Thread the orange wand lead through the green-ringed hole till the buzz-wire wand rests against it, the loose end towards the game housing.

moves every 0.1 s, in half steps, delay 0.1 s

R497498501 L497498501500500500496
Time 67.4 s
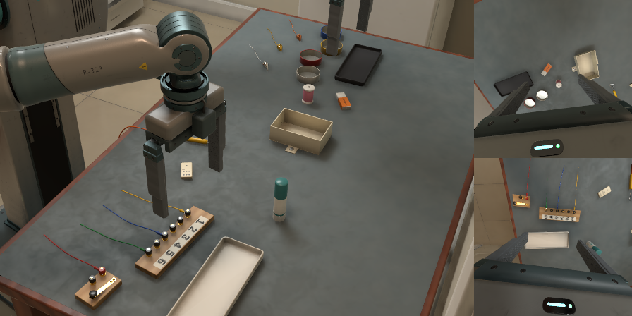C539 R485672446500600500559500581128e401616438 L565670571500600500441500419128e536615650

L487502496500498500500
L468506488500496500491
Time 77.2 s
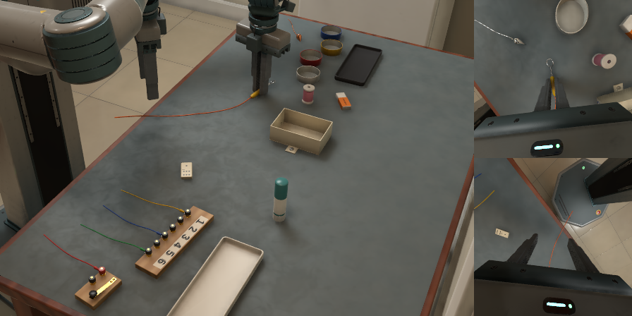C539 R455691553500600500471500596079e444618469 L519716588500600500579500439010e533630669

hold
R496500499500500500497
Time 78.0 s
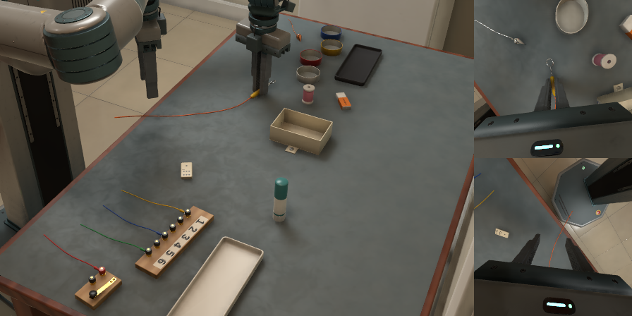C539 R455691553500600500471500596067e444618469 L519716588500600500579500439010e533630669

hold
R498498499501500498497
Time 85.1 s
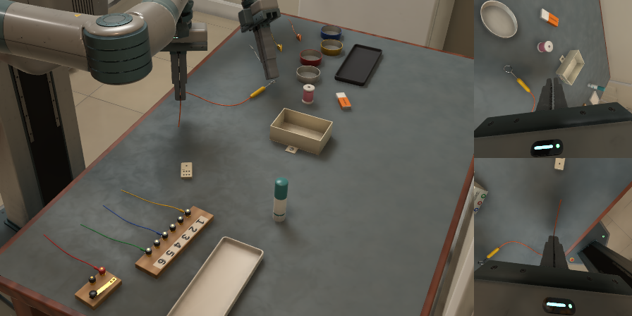C539 R472703560501600493401500486001e454627482 L525698574524576439537435434006e517637698

R553510492498418499500 L500498487479512493504
R557518493499418497500 L500496487481512494497
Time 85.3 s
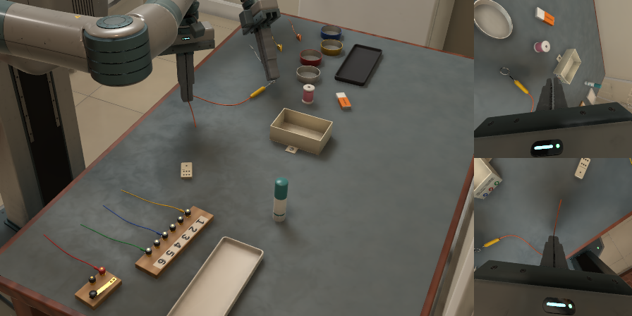C539 R476704559502600493406500465001e454627482 L526698573523572434533431436009e515638701

R558522495501418498500 L502498488481512494497
R562524497501418498500 L502496488481514494500
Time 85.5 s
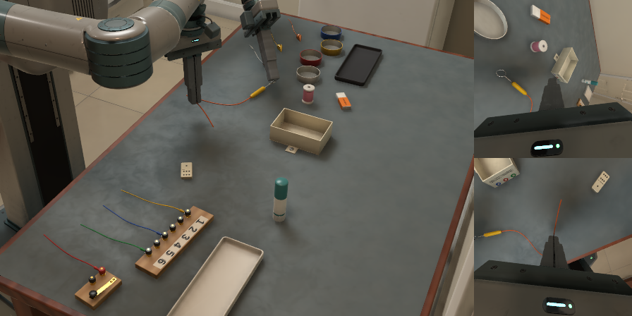C539 R481705559504600493417499445001e454629482 L526698572522568430530427439000e514639703

R559520500500422500500 L499498489481514494497
R556518503500430500500 L499498489481512494500
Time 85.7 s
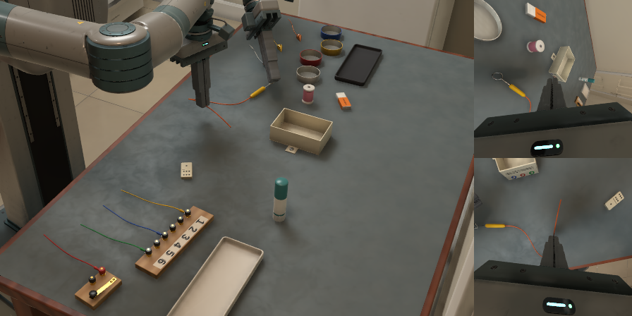C539 R486707558505600495431500428001e454631482 L526698571521564426527423442002e512640704

R545514504500442500500 L499498489481512494500
R535510503501456498500 L499496491483510495500
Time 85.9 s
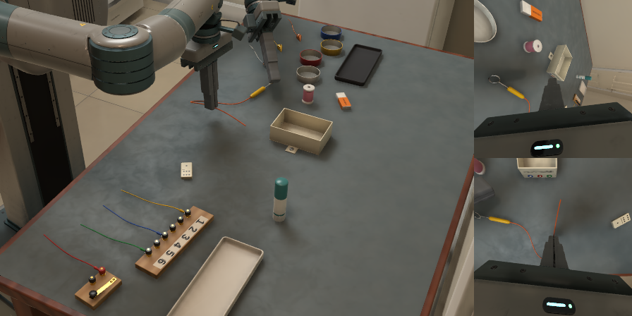C539 R491709559505600496449499414001e455633484 L526698570519559421523419445000e510641706

R521506500501472498500 L498496493487508496500
hold
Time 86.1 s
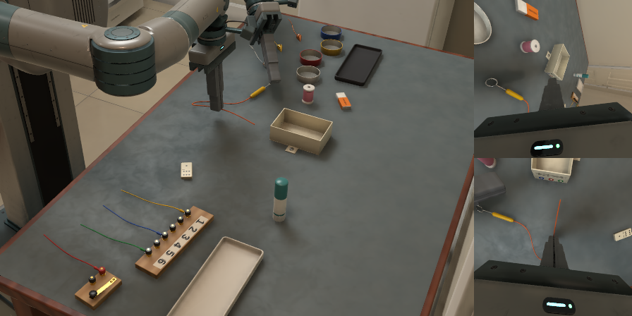C539 R493710559506600496456499410001e456633484 L527697570518556419521417448000e510641707

hold
R500498500
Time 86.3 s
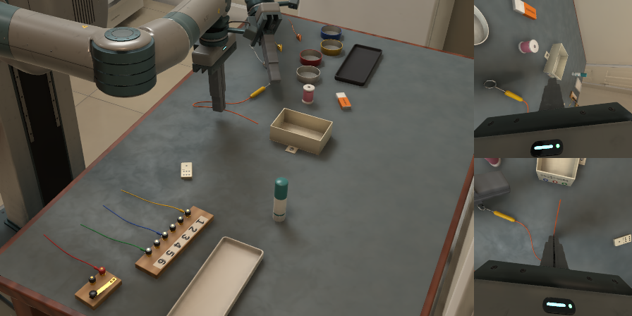C539 R494710559506600497460500409001e456634484 L527697570517554417520416449000e509641708

hold
hold
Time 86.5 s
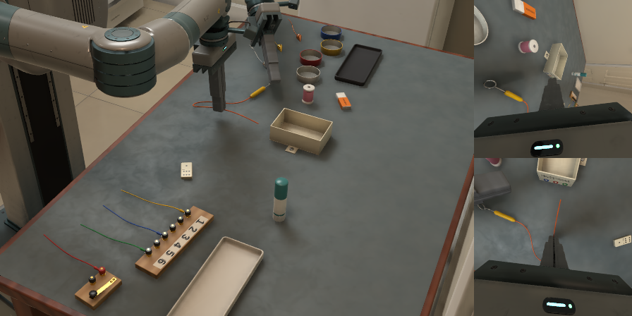C539 R494710559507600497460500408001e456634484 L527697570517554417520416450000e509641708

hold
hold
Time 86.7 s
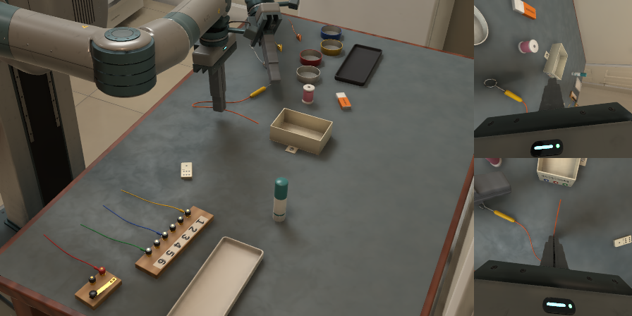C539 R494710559507600497460500409001e456634484 L527697570517554417520416450000e509641708

hold
R496496501
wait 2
R496498499
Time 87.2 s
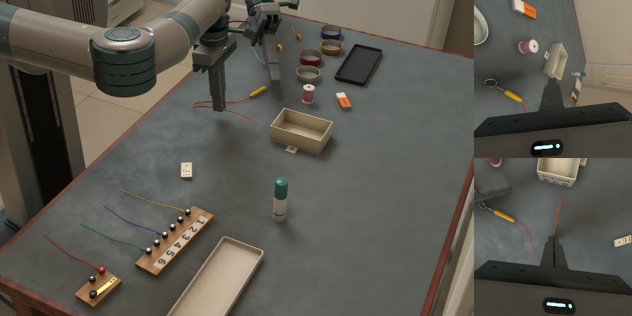C539 R494710559507600497460500409001e456634484 L527697570517554417520416450000e509641708

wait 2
R506502496e500496500
R513506492
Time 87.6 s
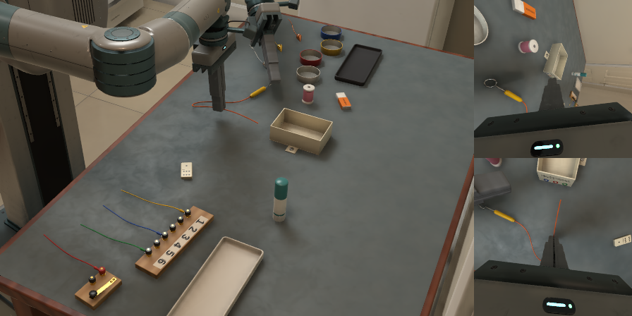C539 R494710559507600497460500409001e456634484 L527697570517554417520416450000e509641708

R518508489
R519510487
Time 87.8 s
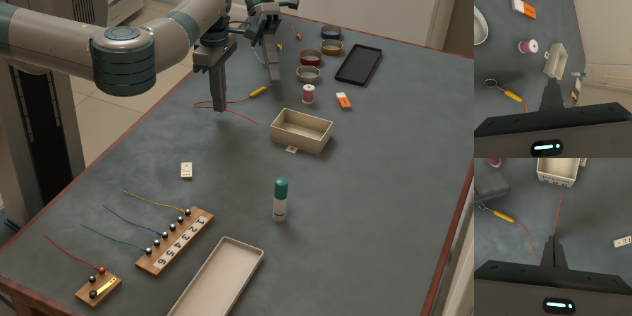C539 R495710559507600497460500409001e456633484 L527697570517554417520416450000e509641708

R516508488
R514506490
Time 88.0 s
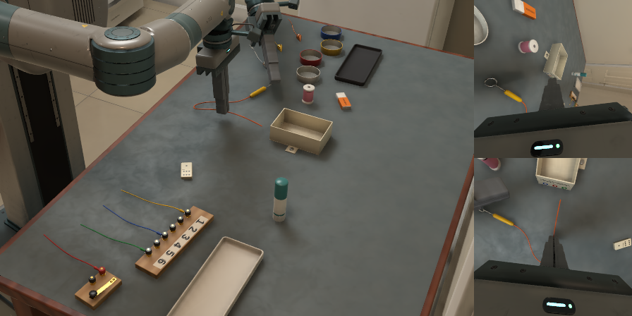C539 R496711558507600497460500409001e456633484 L527697570517554417520416450000e509641708

hold
hold
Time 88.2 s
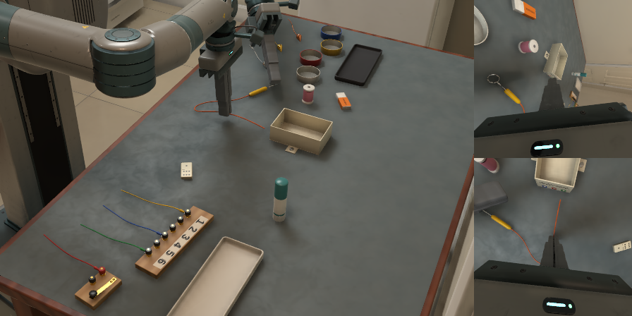C539 R498712557506600497460500409001e456634484 L527697570517554417520416450000e509641708

hold
hold
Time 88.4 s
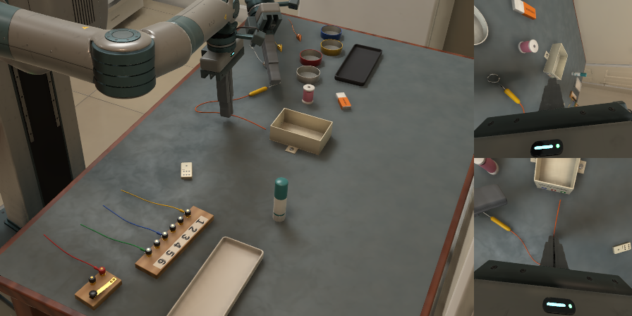C539 R498712556507600497460500409001e455634484 L527697570517554417520416450000e509641708

R505498497
R513498494
R517498493
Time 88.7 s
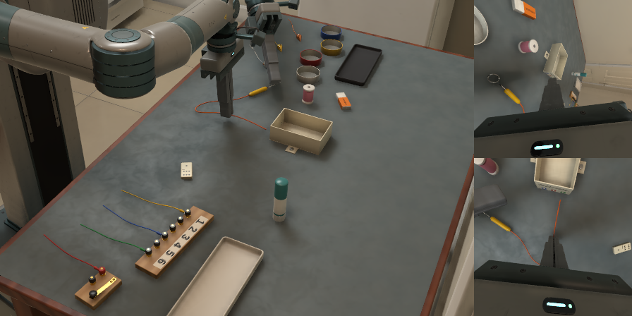C539 R499712556507600497460500409001e455634484 L527697570517554417520416450000e509641708

R515498492
R511500493
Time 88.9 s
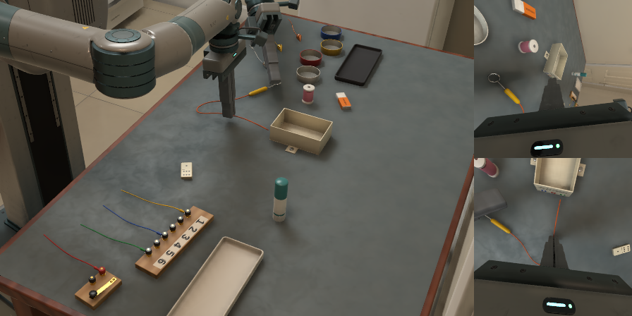C539 R500712556507600497459500409001e456634484 L527697570517554417520416450000e509641708

R506500494
R502502492
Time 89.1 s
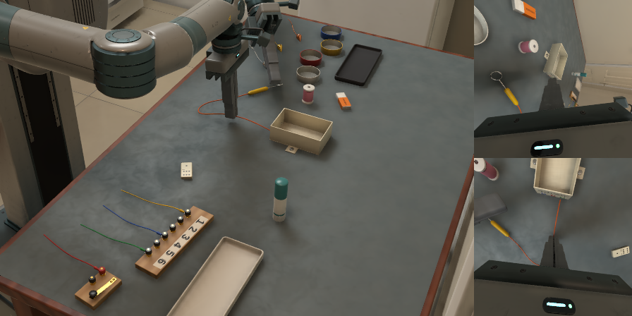C539 R501712555506600497460500409001e456634484 L527697570517554417520416450000e509641708

R503504490
R502506488
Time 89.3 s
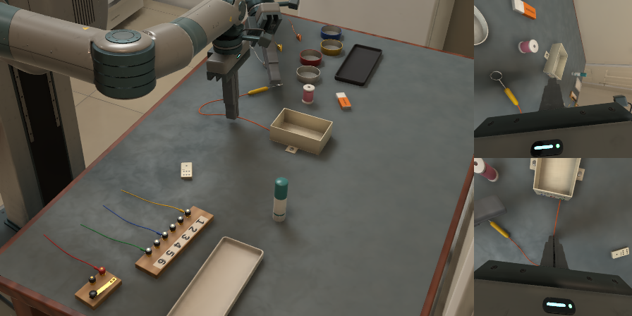C539 R502712555507600497460500409001e456635484 L527697570517554417520416450000e509641708

R504506487
R506504489
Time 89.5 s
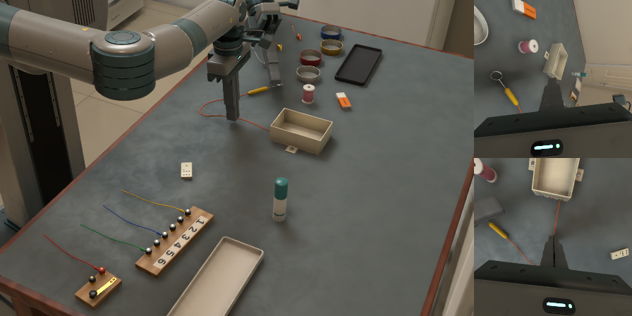C539 R502713554507600497460500409001e455635483 L527697570517554417520416450000e509641708

R507500492
hold
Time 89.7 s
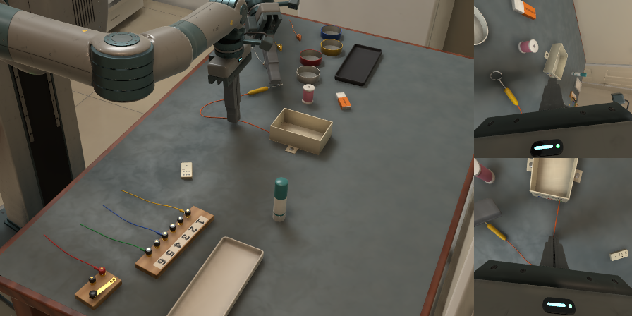C539 R503713553507600497460500409001e455636483 L527697570517554417520416450000e509641708

hold
hold
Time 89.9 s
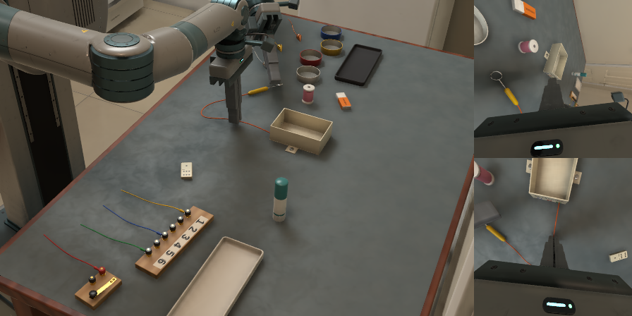C539 R503713552507600497460500409001e455636483 L527697570517554417520416450000e509641708

R498498499
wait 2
R503500490500492500500 L496500499510516482500
R507500483502484501500 L494502498518534464500
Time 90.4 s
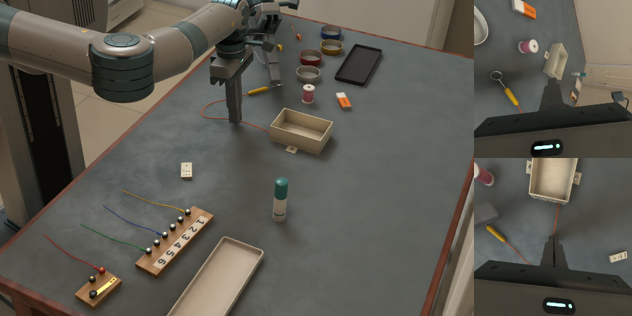C539 R504713552507600497460500409001e455636482 L527697570517554417520416450000e509641708

R515502473501474503500 L490504497523548447500
R521502467503466503500 L487504494526554439500
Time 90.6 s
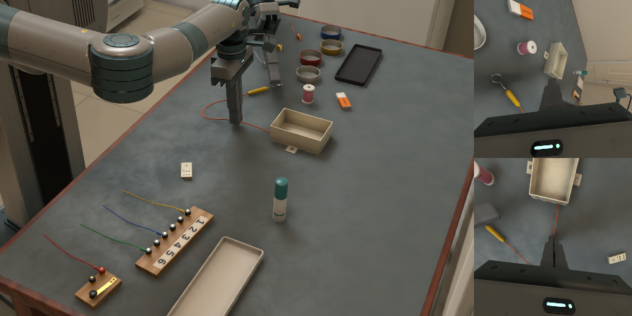C539 R504714551507600497462500407001e455636482 L526698570515555418511417446000e510641707

R526502464503458505500 L486506491524554436500
R532502466501454504500 L485508489524554436500
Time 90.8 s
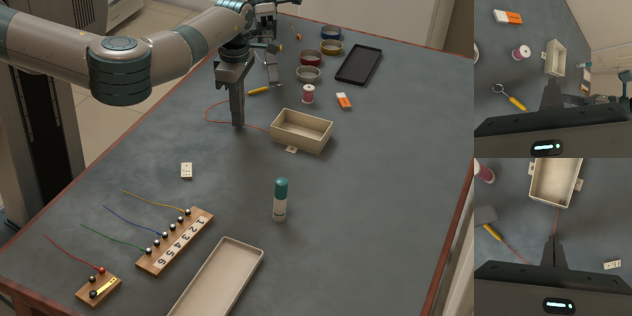C539 R506714549505600499473500404001e454637480 L526698569513559421484422439000e512640705

R535502469501460504500 L482510484523556436500
R537502476501468504500e503508503 L479510481519556433500e531484462
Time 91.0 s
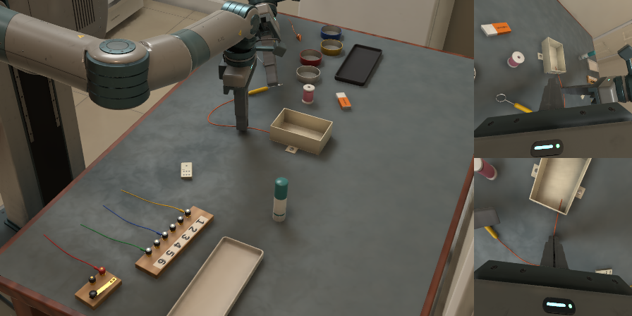C539 R508714546504600499482500402001e453637480 L525699569512562422467428438000e513639704

R537502482501480504500e512506516 L474510475517556432500
R535502490501488504500e517504526 L470512469514556431500
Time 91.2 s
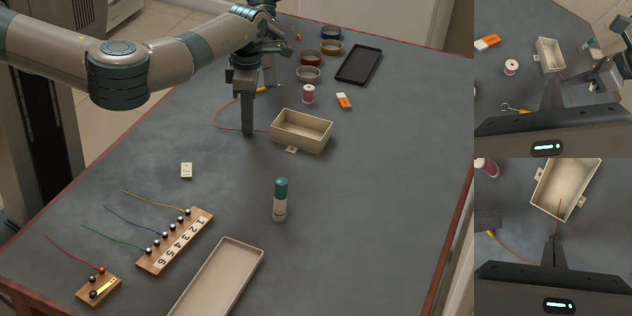C539 R511714544503600500492500400001e454638480 L524700567511564424447439441000e515639701

R528502496 L464516461511556432500
R523500499499496502500 L460518456506554435500
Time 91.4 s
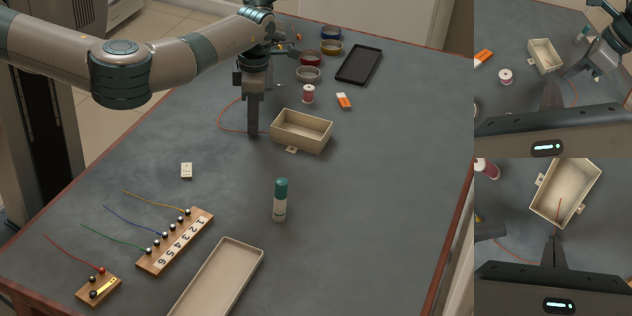C539 R514715543501600500496500400001e455638482 L522701565512565425428453449000e517638698

R515500500 L449522444500552439500e545510437
L439526434494548446500
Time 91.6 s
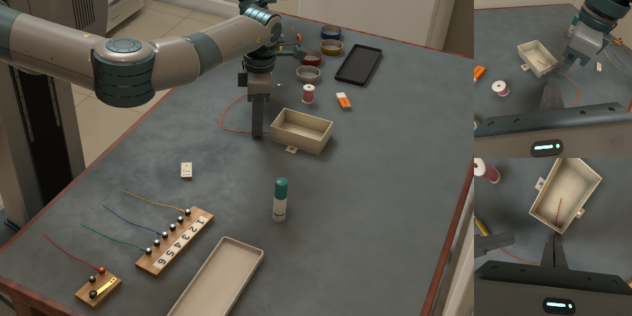C539 R516715543500600501497501400001e455638483 L519702562512565425414469460000e520638694

L437528434491540455500
L440524439488532465500
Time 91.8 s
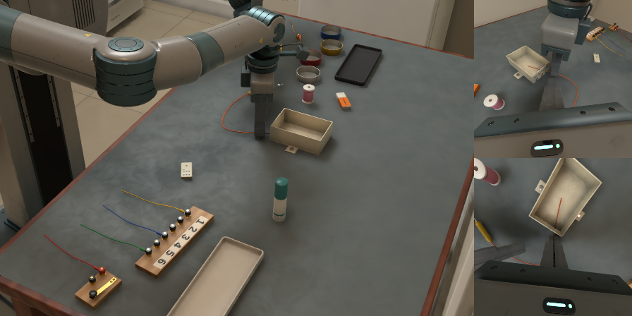C539 R517715543500600500498500400001e456639484 L514705556511561422404486475000e526641686

L451518451489524475500
L460512462491516482500
